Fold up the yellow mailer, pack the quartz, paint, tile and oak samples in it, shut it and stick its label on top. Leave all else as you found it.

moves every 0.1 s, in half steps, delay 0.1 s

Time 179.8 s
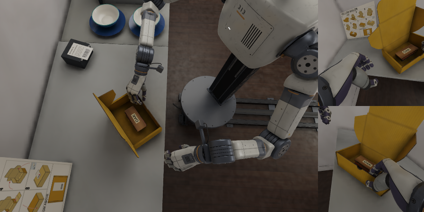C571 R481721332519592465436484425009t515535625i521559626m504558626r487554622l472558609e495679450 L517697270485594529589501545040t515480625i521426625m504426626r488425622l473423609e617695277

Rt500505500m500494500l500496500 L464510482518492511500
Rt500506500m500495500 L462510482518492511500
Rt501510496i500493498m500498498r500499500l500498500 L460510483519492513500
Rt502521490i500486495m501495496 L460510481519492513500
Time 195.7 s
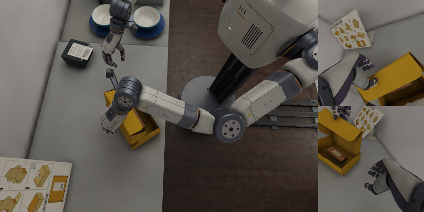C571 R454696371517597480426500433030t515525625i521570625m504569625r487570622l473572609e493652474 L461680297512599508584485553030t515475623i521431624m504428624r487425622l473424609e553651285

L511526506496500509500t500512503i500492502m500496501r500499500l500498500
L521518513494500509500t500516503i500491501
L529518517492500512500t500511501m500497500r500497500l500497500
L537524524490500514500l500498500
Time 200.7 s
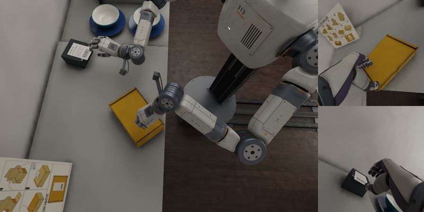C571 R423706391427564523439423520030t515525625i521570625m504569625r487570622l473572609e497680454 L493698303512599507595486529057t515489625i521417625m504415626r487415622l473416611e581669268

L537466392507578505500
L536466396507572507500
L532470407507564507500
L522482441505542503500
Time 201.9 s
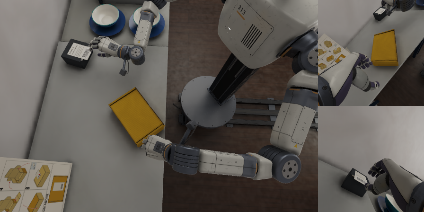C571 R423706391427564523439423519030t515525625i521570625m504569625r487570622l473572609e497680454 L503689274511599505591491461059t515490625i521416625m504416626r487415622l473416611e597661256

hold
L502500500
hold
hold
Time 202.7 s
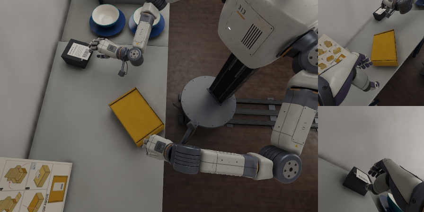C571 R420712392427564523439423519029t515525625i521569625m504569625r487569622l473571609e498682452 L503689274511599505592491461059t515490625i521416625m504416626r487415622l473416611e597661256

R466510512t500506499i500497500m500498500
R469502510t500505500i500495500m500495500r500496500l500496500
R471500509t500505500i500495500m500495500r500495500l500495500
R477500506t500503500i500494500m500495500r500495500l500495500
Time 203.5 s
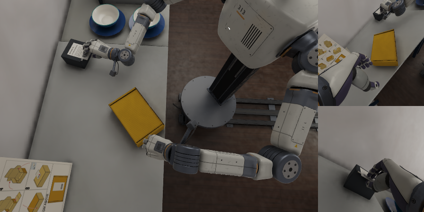C571 R409717395427564523439423520010t515534624i521559626m504560626r487560622l473562609e497682450 L503689274511599505591491461059t515490625i521416625m504416626r487415622l473416611e597661256

Rt500504500i500494500m500494500r500495500l500495500
Ri500499499m500499499r500495500l500495500
Rt500506498i500496498m500498498r500494500l500493500
Rt501511496i500493497m500497498l500495500
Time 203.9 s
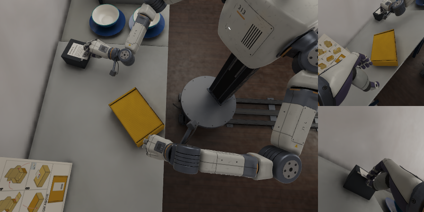C571 R409716395427564523439423519004t515536625i521555626m504556626r487554622l473556609e497682450 L503689274511599505592491461059t515490625i521416625m504416626r487415622l473416611e597661256

Rt501514495i500491497m500495498r501497499
Rr501496498
Ri499491497m500495498r501495498l500499500
R502504500
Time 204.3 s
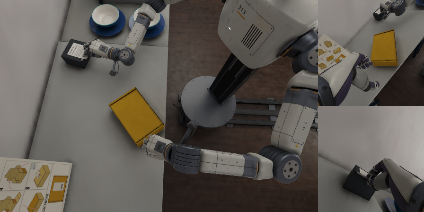C571 R409716395427564523439423519000t516540624i521554626m504555625r487552622l473551609e497681450 L503689274511599505592491461059t515490625i521416625m504416626r487415622l473416611e597661256

R504498499
R509488496
R515472495e494488511
R527446491e491480518
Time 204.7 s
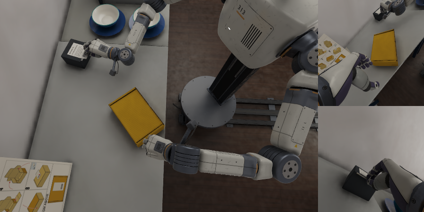C571 R409715395427564523439423519000t516540624i521553626m504554625r487552622l473550609e497681451 L503689274512599505591491461059t515490625i521416625m504416626r487415622l473416611e597661256

R531420492m500499499e490474522
R537406489e490474522
R541400489e489474518
R547412479500498500500i499492497m501497500l500499500
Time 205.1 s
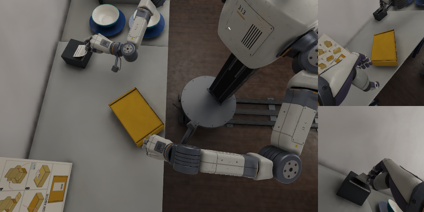C571 R415702393427564523439423519000t516541623i521552625m504553624r488548621l473550609e495677455 L503689274511599505592491461059t515490625i521416625m504416626r487415622l473416611e597661256

R555436468502494498500
R558462449503488493500
R556474427502478487500
R553482411503470483500e488502470
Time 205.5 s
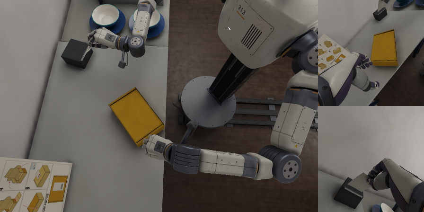C571 R426688387427565520437424516000t515541623i520552625m505553625r488548621l473549609e494675455 L503689274511599505591491461059t515490625i521416625m504416626r487415622l473416611e597661256

R552486403503466481500e486498466
R549490402503464481500e487500460
R549492402503464481500i500491497m500496498e489502459
R549494402503464481500e488502455
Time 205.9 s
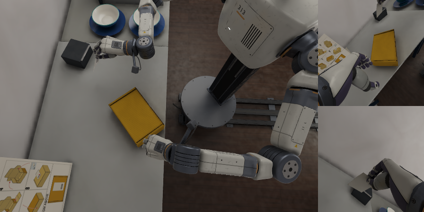C571 R436685368433574507426433500000t515541623i520552625m505553625r488548621l473549609e491675448 L503689274511599505591491461059t515490625i521416625m504416626r487415622l473416611e597661256

R549496402503464481500
R553498401503464481500
R555498401503466481500
R556500403503466481500e492500443
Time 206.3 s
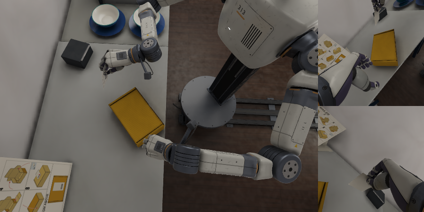C571 R446684348443582493421443480000t515541623i521551626m504552625r488548621l473549609e489676439 L503689274512599505591491461059t515490625i521416625m504416626r487415622l473416611e597661256

R554502405503466481500e492496443
R552502405503466481500e494496442
R554502403503466481500e499498437
R550502408503468483500e499496439
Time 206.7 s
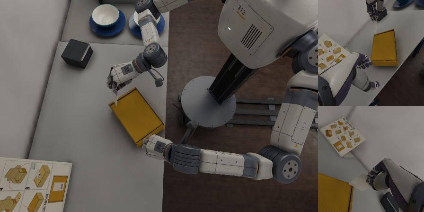C571 R457685329456588483421453460000t515541623i521551626m504552625r488548621l473549609e488676427 L503689274512599505591491461059t515490625i521416625m504416626r487415622l473416611e597661256

R545502421501472486500e501494447
R532502443500480490500
hold
hold
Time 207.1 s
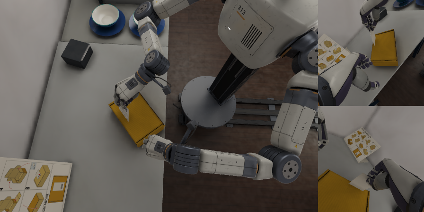C571 R467685312469592478426462445000t515541623i521551626m504552625r488548621l473549609e488675416 L503689274511599505591491461059t515490625i521416625m504416626r487415622l473416611e597661256

R498500502500500500500
hold
L498500500
R496508499 L491504508500504500500
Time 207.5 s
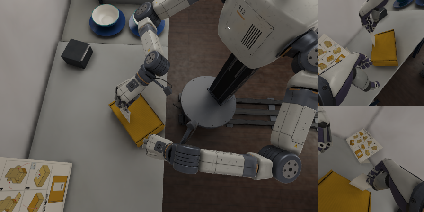C571 R467686312470593477426462444000t515541623i521551626m504552625r488548621l473549609e488675416 L503689274511599505591491461059t515490625i521416625m504416626r487415622l473416611e597661256

R492516499 L483508517498510500500
R488524500 L476510525498514498500
R490524502 L470512528498516498500
R503524506497500505500 L469512530498520498500
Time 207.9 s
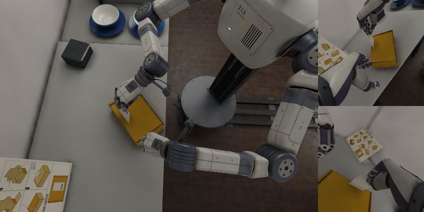C571 R466688311470593477426462444000t515541623i521551626m504552625r488548621l473549609e489676416 L501690277512599503589491456059t515490625i521416625m504416626r487415622l473416611e594661257

R517524513492500510500 L469514532498520498500
R531526523487500517500 L467512532498520498500
R538528530482500522500t501511496 L466514535498520498500e455492520
R543534533480500526500 L464516537498520498500
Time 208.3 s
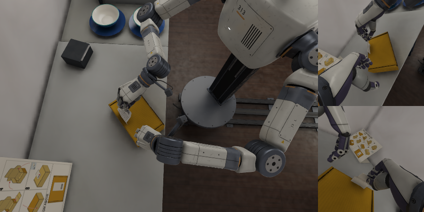C571 R468693314464590473428455446000t516540624i521551626m504552625r488548621l473549609e491680421 L494693283514599500583489445059t515490625i521416625m504416626r487415622l473416611e585661261

R543542535479500528500e536540554 L464518539498518498500
R542546531480500526500 L465518541498518498500
R538548528482500524500 L465520541498516498500
R531550523485500521500 L463522541498512500500
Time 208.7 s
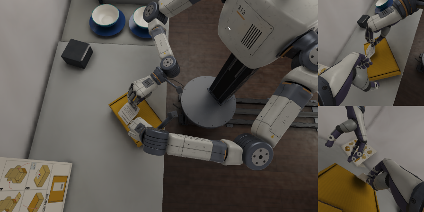C571 R476700320449577462438437454000t516540624i521551626m504552625r488548621l473549609e498688431 L487696290515599497574487435059t515490625i521416625m504416626r487415622l473416611e576660266

R526550520487500517500 L463524543500506500500
R519542513492500512500 L464530547500504500500
R512532510 L463536553
R507520505 L468542550
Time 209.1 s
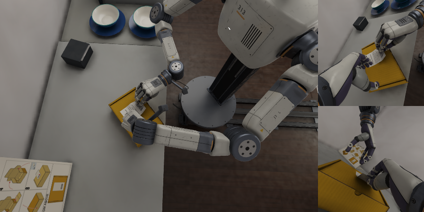C571 R481709323441567455446426460000t516541624i521551626m504552625r488548621l473549609e505694437 L480701299515599495570486430059t515490625i521416625m504416626r487415622l473416611e568661273

R505518503e498500502 L475544541
Re496498501 L486542525
Rm500498499 L494536509
L500528500
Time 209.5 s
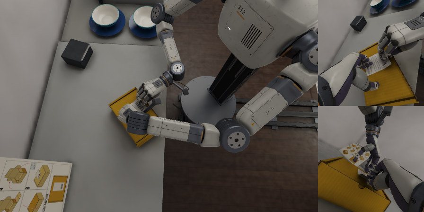C571 R482712324440567455447425460000t516540624i521551626m504552625r488549621l473549609e506695438 L475709308515599495570486430059t515490625i521416625m504416626r487415622l473416611e563664280

L502524500
Lm500499500
Ri500493497r501496498 Lm500497501
L503516495
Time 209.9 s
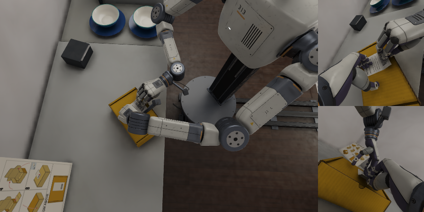C571 R482712324440567456447425460000t516540624i521551625m504552625r488550622l473549609e506695437 L475712308513599496570487430058t515490625i521416625m504418624r487415622l473416611e563666281

Lm500496502
Lm500495502
Rt500506498i499496499m500499500r500498499
R500498500500500498500t499500500i499500500m500499500r499500500 Lm500494503
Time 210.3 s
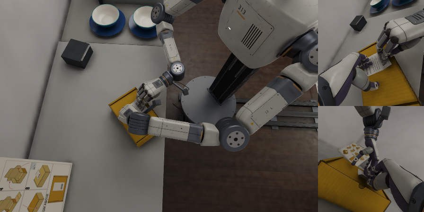C571 R482712324440567456447425460000t516540624i522551625m504552625r488550621l473549609e506695437 L475712308513599496570488430058t515490625i521416625m504418624r487415622l473416611e563666281

Rt500498500i500502500m500502500r500502500l500502500 Lr500499500
R498498500502500498500t500496500i501504500m500505500r500504500l500504500 Lm500493503
R498496500504500497500t500492500i501512500m500510500r501512500l499515501 Lm500492503
R500496500503500495500t499491500i500510500r500509500
